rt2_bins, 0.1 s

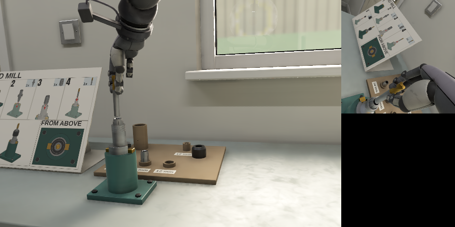R 423 -121 1012, -1 16 -99, 89 46 7, 3, tips 12 31 104, 20 50 105, 5 43 105, -8 36 47. Base. Camera -113 -314 1051, 97 16 -17, 16 -99 -4

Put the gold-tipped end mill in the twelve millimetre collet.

0 128 128 126 128 128 128 255 128 128 128 128 128 128 128 128 128 128 128 128 128 128 128
